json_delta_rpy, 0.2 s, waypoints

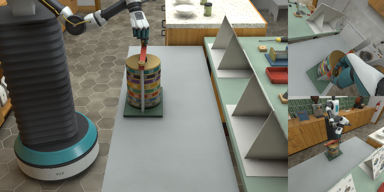R 512 -507 269, 1 1 -100, 8 -100 -1, 11, tips 16 29 124, 15 66 126, 6 45 63, -10 42 56, -22 42 51. Base. Camera 169 -1889 878, 20 82 -54, 97 -25 -2

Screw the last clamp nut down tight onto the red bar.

{"arm": {"position": {"x": 0.2, "y": 1.2, "z": 0.8}, "rotation": {"roll": -0.9, "pitch": 0.7, "yaw": -22.0}, "grip": 0.00, "thumb": {"thumb_x": 1.0, "thumb_y": 9.0, "thumb_z": -2.0}, "index": {"index_x": 1.0, "index_y": -10.0, "index_z": -3.0}, "middle": {"middle_x": 0.0, "middle_y": 0.4, "middle_z": -0.4}, "ring": {"ring_x": -0.8, "ring_y": 1.8, "ring_z": -0.8}, "little": {"little_x": 0.3, "little_y": 0.1, "little_z": -0.1}}, "base": {"forward": 0.1, "left": 0.0, "turn_left": 0.0}}
